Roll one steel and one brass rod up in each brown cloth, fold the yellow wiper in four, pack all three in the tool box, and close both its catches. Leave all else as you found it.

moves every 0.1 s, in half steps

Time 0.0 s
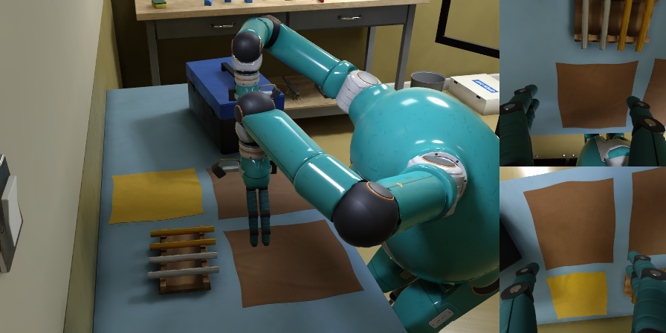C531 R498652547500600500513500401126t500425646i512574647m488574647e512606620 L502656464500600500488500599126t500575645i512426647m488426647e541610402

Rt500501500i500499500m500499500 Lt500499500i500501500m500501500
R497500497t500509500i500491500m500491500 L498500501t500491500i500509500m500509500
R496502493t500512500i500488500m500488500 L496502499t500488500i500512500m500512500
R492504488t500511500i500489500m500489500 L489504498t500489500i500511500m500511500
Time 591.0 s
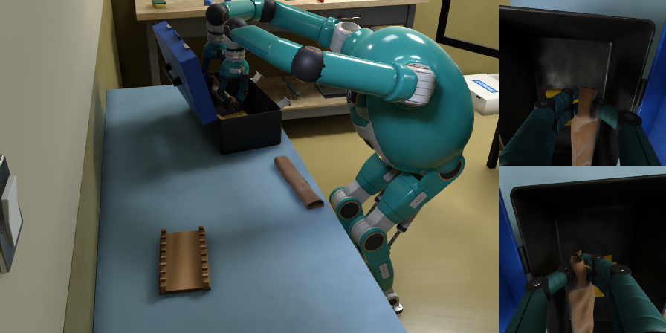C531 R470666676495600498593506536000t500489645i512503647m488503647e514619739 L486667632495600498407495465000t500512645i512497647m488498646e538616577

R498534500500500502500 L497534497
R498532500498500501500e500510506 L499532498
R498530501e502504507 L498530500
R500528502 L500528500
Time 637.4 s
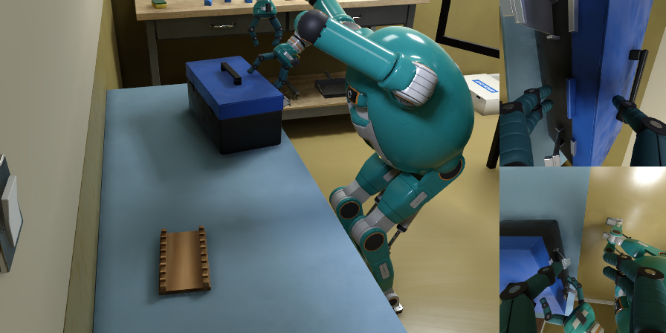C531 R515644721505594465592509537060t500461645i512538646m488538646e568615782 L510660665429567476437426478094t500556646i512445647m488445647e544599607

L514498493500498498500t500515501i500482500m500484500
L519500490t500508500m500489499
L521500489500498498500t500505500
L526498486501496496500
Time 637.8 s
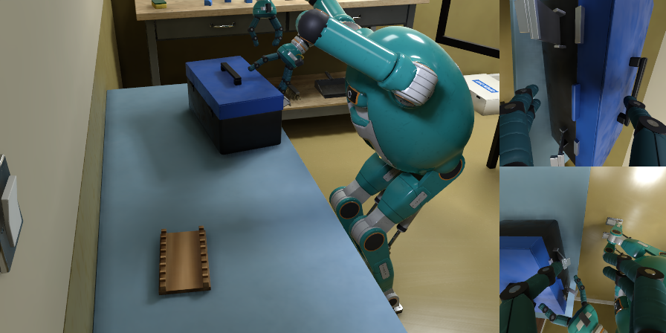C531 R515644721505594465592509537060t500461645i512538646m488538646e568615782 L513660663430568476436426477126t500571646i512427647m488428647e544598606

L529498485
L530500481500498498500
L527502476500498498500
L522504470500496498500
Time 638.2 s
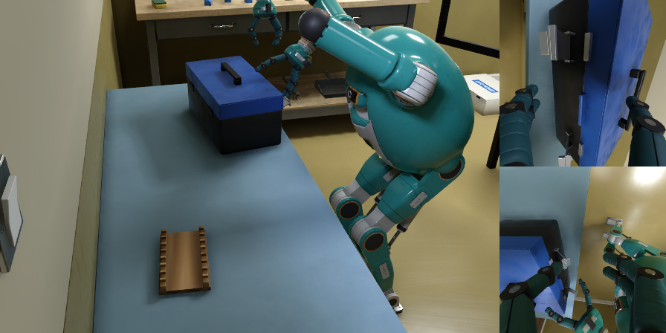C531 R515644721505594465592509537060t500461645i512538646m488538646e568615782 L520660659432569475435428475126t500574646i512427647m488427647e545597603

L517506467
L515506465
L515506465
L515506465498498500500
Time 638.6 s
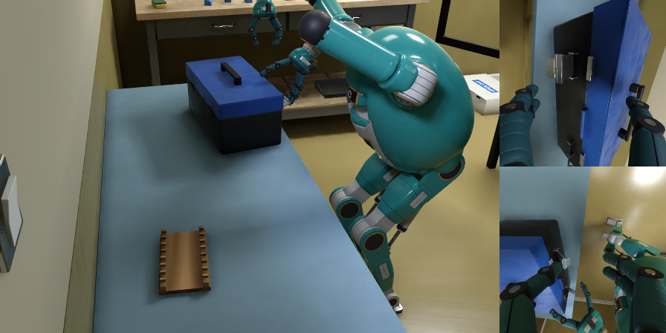C531 R515644721505594465592509537060t500461645i512538646m488538646e568615782 L523661652433569474435428474126t500574646i512427647m488427647e544597598

L515506467
L510506469
L502504474500498502500
L493504478
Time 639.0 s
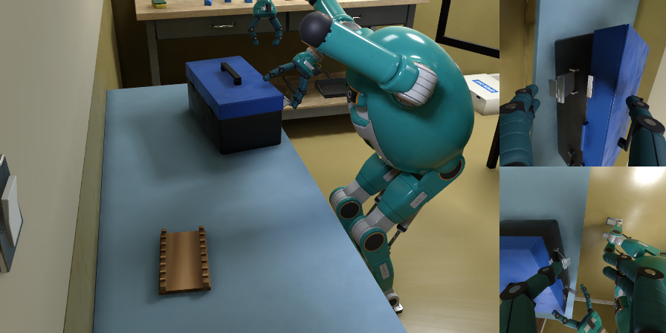C531 R515644721505594465592509537060t500461645i512538646m488538646e568615782 L525662645433569473436427474126t500574646i512427647m488427647e544597593

L490504483500500502500
L489502487499500504500
L490500489
L492500492498500501500
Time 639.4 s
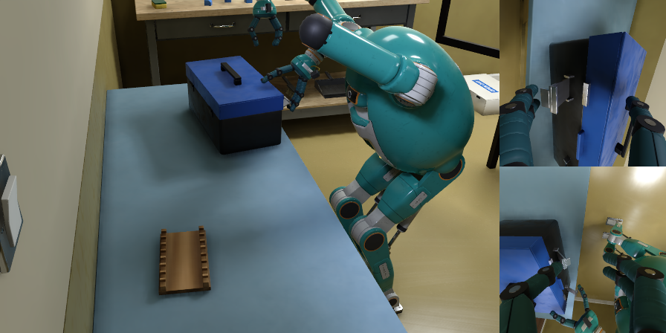C531 R515644721505594465592509537060t500461645i512538646m488538646e568615782 L523663642431567473438426474126t500574646i512427647m488427647e544597590

L495500495
hold
L498500500
Le504494501
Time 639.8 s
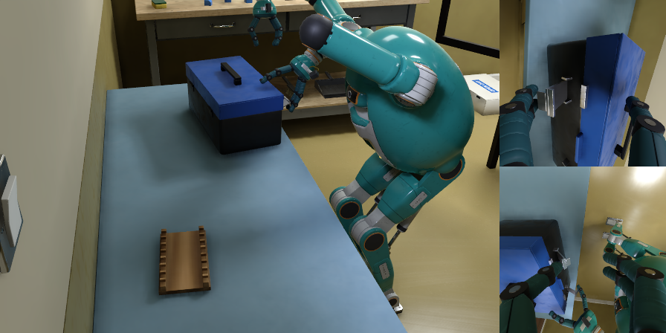C531 R515644721505594465592509537060t500461645i512538646m488538646e568615782 L522663641431567472438426475126t500574646i512427647m488427647e544597589

L500500500
hold
hold
L500494498
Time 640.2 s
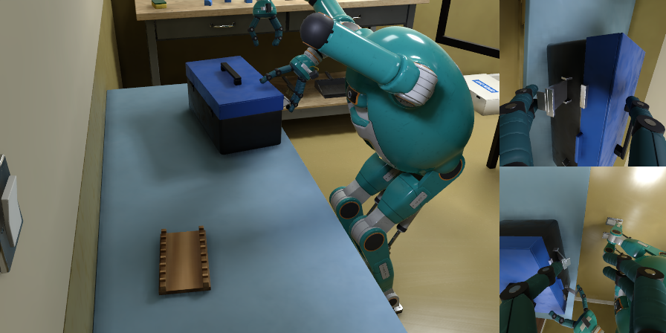C531 R515644721505594465592509537060t500461645i512538646m488538646e568616782 L522663641431567472438426475126t500574646i512427647m488427647e544597590

L500488498
L500488498
L500488500
L500486500
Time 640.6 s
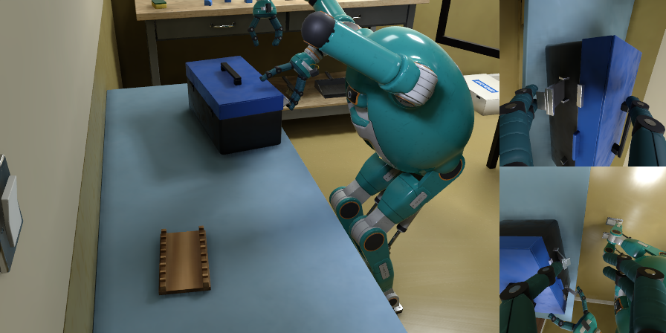C531 R515644721505594465592509537060t500461645i512538646m488538646e568616782 L522661641431567472438426475126t500574646i512426647m488427646e545595589

L500484500i500501500
L500484500
L498484500
L496484499
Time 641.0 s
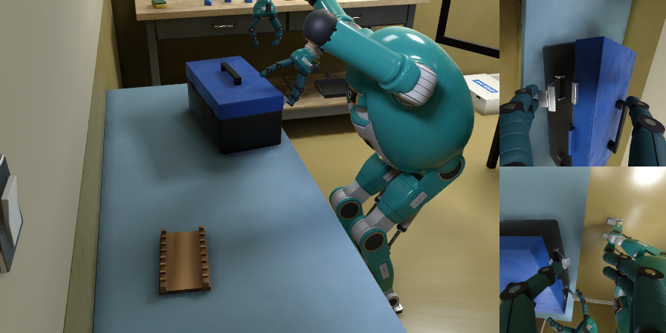C531 R515644721505594465592509537060t500461645i512538646m488538646e568616782 L522657641431567472438426475126t500574646i512427647m488427646e546594588

L495484497
L495484497i500500499
L494484499
L492484498
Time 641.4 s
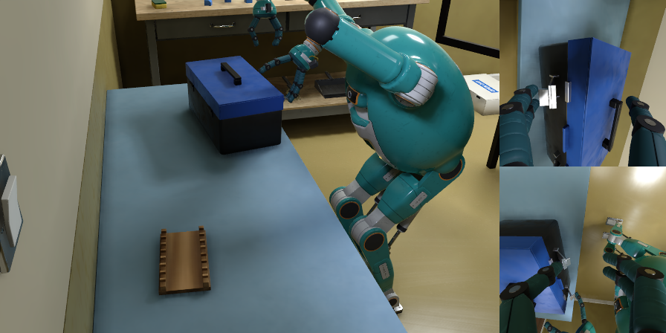C531 R515644721505594465592509537060t500461645i512538646m488538646e568616782 L521653640431567472438426475126t500574646i512427646m488427646e547593586

L491486496
L491486496i500500501m500501501
L490488498
L490490498
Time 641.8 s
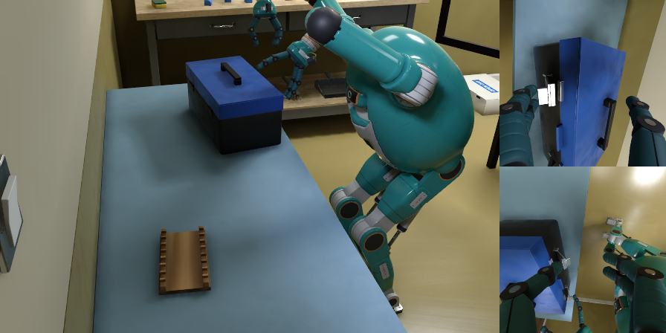C531 R515644721505594465592509537060t500461645i512538646m488538646e568616782 L519651639431567472438426475126t500574646i512426646m488426646e548592584

L491492496m500502501
L491492496
L492492498m500502501
L494494499m500501500
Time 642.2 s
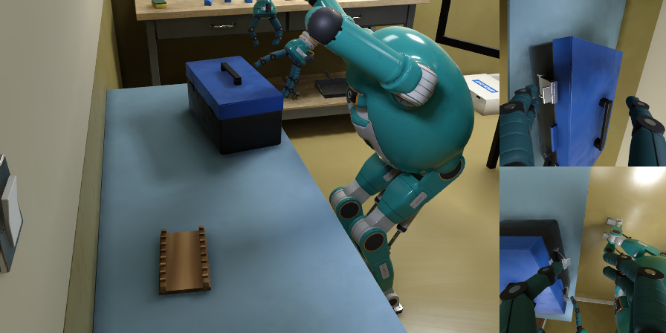C531 R515644721505594465592509537060t500461645i512538646m488538646e568616782 L517649639431567472438426475126t500574646i512427647m488427647e548591583

L494496499
hold
L499500498
hold
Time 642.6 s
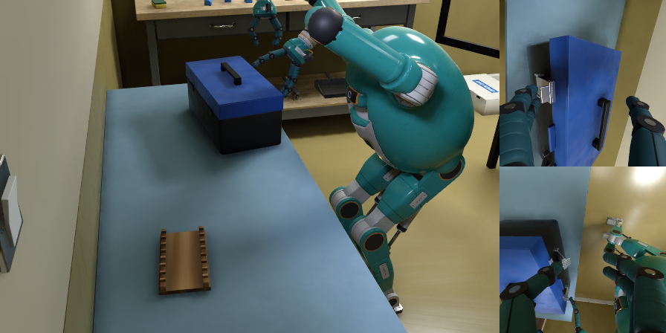C531 R515644721505594465592509537060t500461645i512538646m488538646e568616782 L516648638431567472438426475126t500574646i512427647m488428647e548591582

L500500500m500499500
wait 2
L498500500
L496500499
L495500497
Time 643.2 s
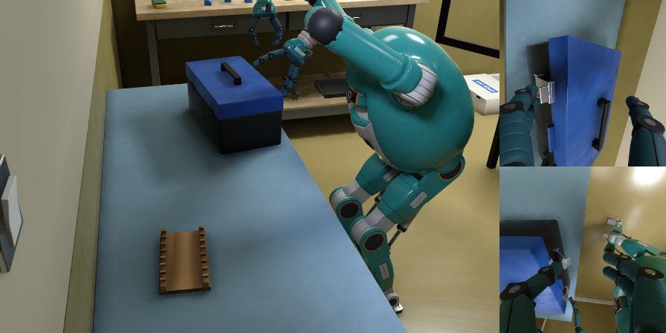C531 R515644721505594465592509537060t500461645i512538646m488538646e568616782 L516648638431567472438426475126t500574646i512427647m488427647e548591582

L495500497
L496500499
L496500499m500501500
Li500501500
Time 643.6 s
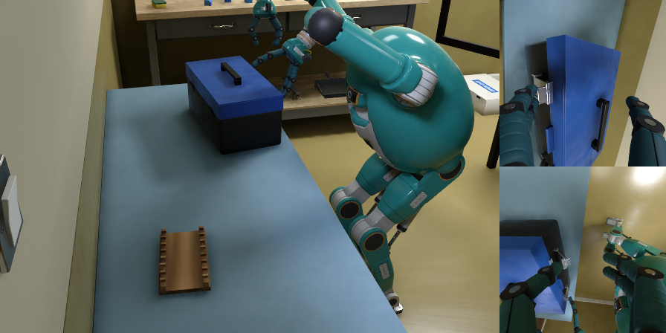C531 R515644721505594465592509537060t500461645i512538646m488538646e568616782 L515648638431567472438426475126t500574646i512426647m488426647e548592581

Lm500502500
hold
Lm500503501
Rt500496500i500504500m500504500
R499500498500500502500t500487500i500513500m500513500 L502498500i500502501
R499502496t500480500i500520500m500520500 L506496501502500499500
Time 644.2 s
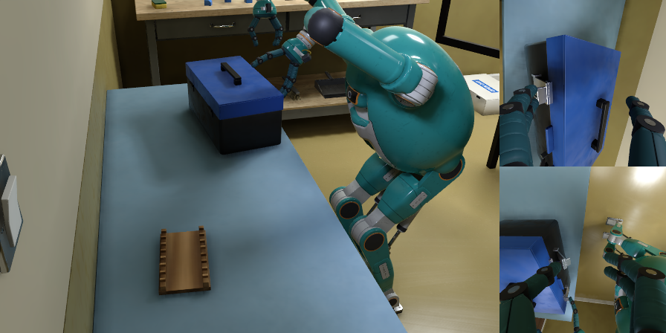C531 R515644720505594465592509537064t500459645i512540646m488540646e568616782 L515648638431567472438426475126t500574646i512426646m488426646e548592581

R500502494501500504500t500473500i500526500m500525500 L509494504i500503501m500503501
R498502491500500506500t500478501i500523500m500521501 L513494505501500496500i500501500m500501501
R496502491500502508500i500516499m500515500 L517490506501500494500i500499500m500499500e507488504
R497504489502502509500t500493500m500508500 L521488505502500492500e509486498
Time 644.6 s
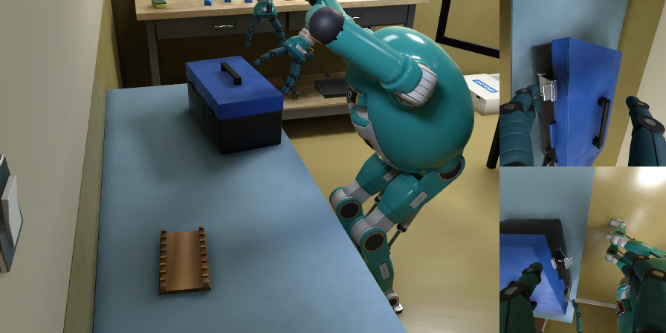C531 R514645719501594466592513537124t500429646i512570647m488569647e569616782 L518647639433569473436428474126t500574646i512428647m488428647e549590582

R498506485502502509500t500496499i500503500m500504499 L523488500504500491500
R496506483501500511500t500498499i500501500 L525490492504502491500
R495506480501502513500 L525490482505502489500
R495506480500502515500 L529488474505502487500
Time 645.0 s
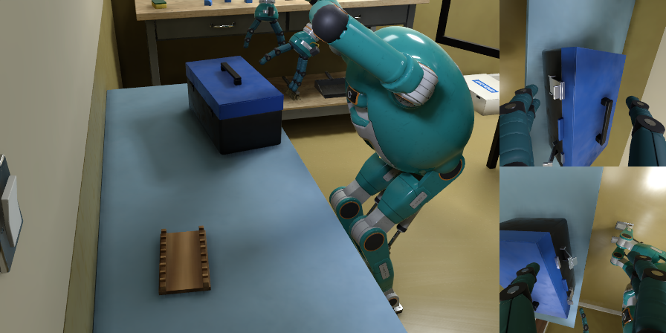C531 R513646715493594467591520536126t500426645i512573646m488573646e569615782 L523644637438575476431433473126t500574646i512426647m488427647e551589578

R495508478502502517500 L531488467506502485500
R496508476502502517500 L532488465506502483500
R494508476502502517500 L532488465504502483500
R494508476502502517500 L532486465504502483500
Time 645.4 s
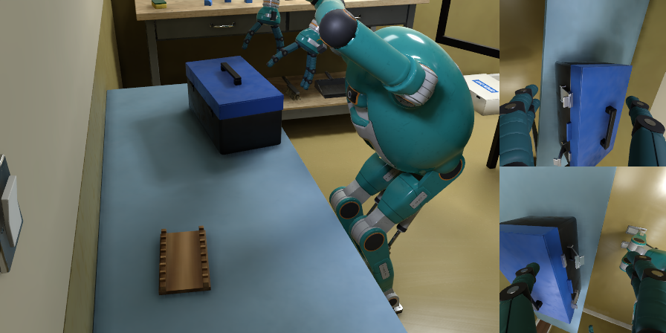C531 R512648710481593468589530535126t500426645i512573646m488573646e570615783 L530642630447582480423443471126t500574646i512427647m488427647e555589567

R494510476502502517500 L532488465506502483500
R494510476502502517500 L532490465506500483500
R494510476502502517500 L528494462504500484500
R492512475502504517500 L525498459504502484500
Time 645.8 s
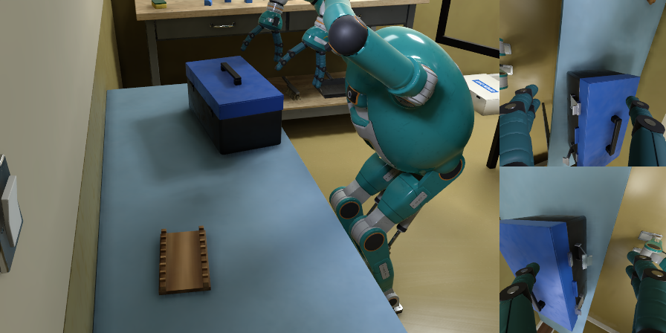C531 R510650705469590470585541534126t500426645i512573646m488573646e569615782 L537639622457589484416454470126t500574646i512427647m488427647e559591557

R488514474502504515500 L521504458506502485500e528514447
R484518473502504515500 L521504458506502485500e529514450
R484520473502504515500 L519504459503502486500e528516455
R485520478501504513500 L517504465503502486500e524516461
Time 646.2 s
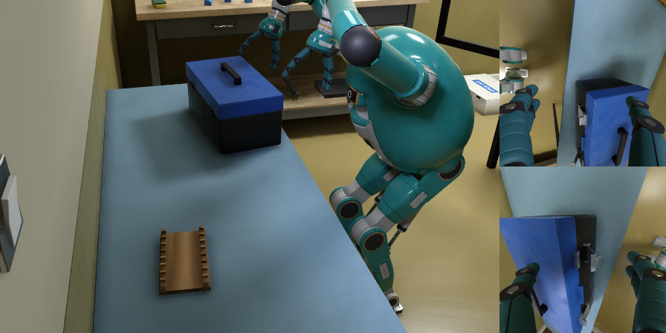C531 R507653700458586473581550532126t500426645i512573646m488573646e565614781 L542640613466593489412464470126t500574646i512427647m488427647e565594546

R485514484501504511500e484492492 L514504470503500488500
R487510486502504509500e490480489 L512502476502500492500
R491512487502502507500e495478488 L509502480501500494500
R491510487500502506500e499476489 L509502482501502494500
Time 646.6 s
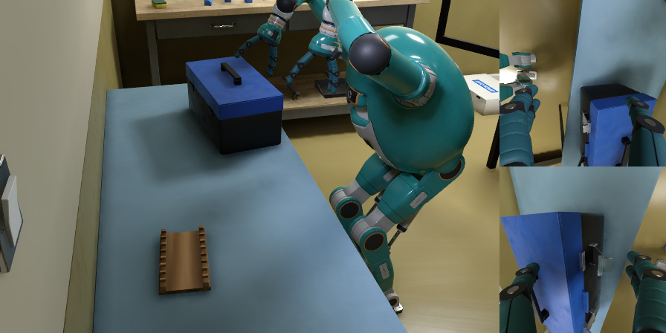C531 R504656696451584475578554531126t500426645i512573646m488573646e562611779 L545641608472596491409471470126t500574646i512427647m488427647e569597540

R492510490500502506500e501474488 L508502484501502494500
R492510490500502506500e501472486 L508502484501500494500
R493510488500502506500e504468484 L508502484502500492500
R493508488500502506500e507460479 L508502484501500494500
